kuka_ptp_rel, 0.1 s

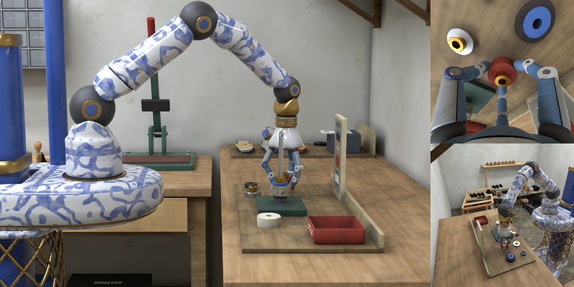R joints -7 45 18 87 -16 50 27, 560 168 58, -1 0 -100, 100 4 -1, 46, tips 0 -31 146, 28 15 146, -27 16 145. Torso joints 540. Base. Camera 337 -1628 457, 2 99 -16, 100 -2 0

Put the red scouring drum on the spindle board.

PTP_REL {A1 -0.03, A2 0.52, A3 -0.19, A4 0.03, A5 -0.11, A6 -0.56, A7 -0.02}
GRIP(31.7)
